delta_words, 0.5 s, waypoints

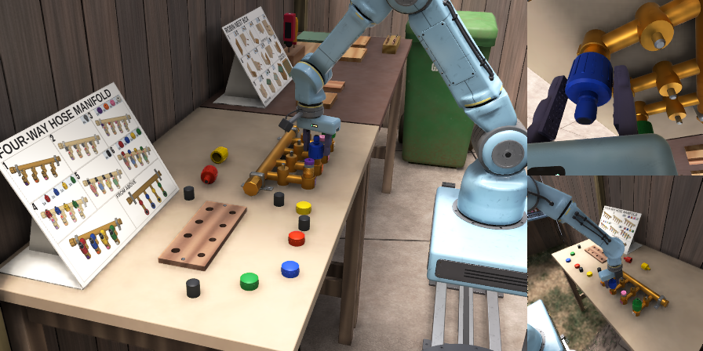R 115 590 1392, 0 100 1, -86 -1 52, 47. Camera 662, 0 44 90, 100 0 0

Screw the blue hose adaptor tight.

R near 25 ccw 67 tipright 1
